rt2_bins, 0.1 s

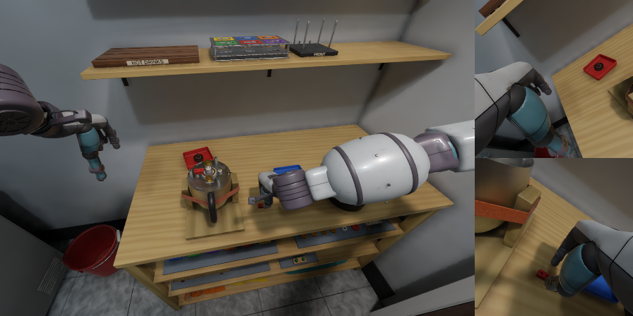R 584 -184 47, 5 0 -100, 100 -8 5, 11, tips 21 36 153, 23 80 155, 9 54 93. L 637 272 279, 0 0 -100, -100 0 0, 72, tips 22 5 153, 21 -120 154, 8 -54 93. Base. Head -10 42. Camera 203 -14 618, 73 -13 -67, -17 -99 0

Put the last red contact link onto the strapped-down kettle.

0 128 128 126 128 128 127 229 128 128 128 128 128 128 128 128 128 128 128 128 128 128 128 102 128 128 128 128 128 128 128 128 128 128 128 128 128 128
